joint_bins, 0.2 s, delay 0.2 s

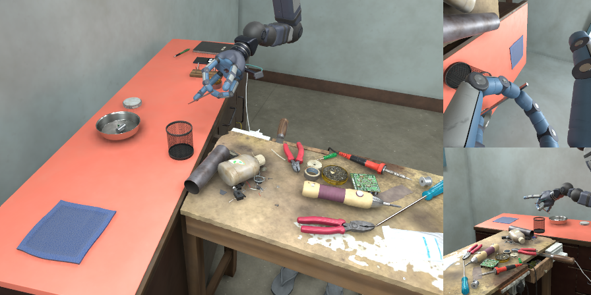R joints 11 -35 145 4 -47 35, 312 -76 213, 87 -21 -45, 20 -67 72, 0, tips 0 -6 132, 92 0 145, 0 7 132, -94 0 144. Torso joints 397. Base. Camera 1117 301 667, -74 -32 -59, -39 92 0

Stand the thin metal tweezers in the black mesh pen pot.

134 158 127 139 88 161 0 128 128 128 128 128 128 128 128 128 128 128 128 128 128 128 128
